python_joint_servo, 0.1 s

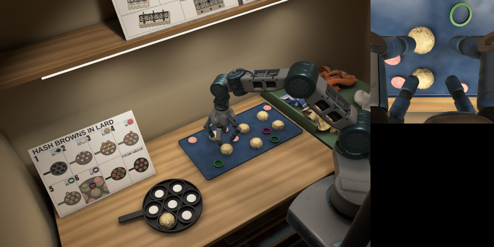R joints 43 -80 44 70 0 66 -8, 569 179 111, 0 0 -100, 70 71 0, 65, tips 0 -42 158, 42 0 158, 0 42 157, -42 0 158. Torso joints 578. Base. Camera -227 685 1024, 69 -29 -66, -47 -88 -9
arm.servo_j([0.745, -1.388, 0.764, 1.217, -0.008, 1.161, -0.138])
arm.gripper.move(0.065)
arm.move_thumb(0.000, -0.042, 0.158)
arm.move_index(0.042, 0.000, 0.158)
arm.move_middle(0.000, 0.042, 0.157)
arm.move_ring(-0.042, 0.000, 0.158)
torso.move(0.578)
base.move(0.000, 0.000, 0.000)

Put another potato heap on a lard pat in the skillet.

arm.servo_j([0.750, -1.383, 0.770, 1.221, 0.000, 1.152, -0.154])
arm.move_index(0.042, 0.000, 0.157)
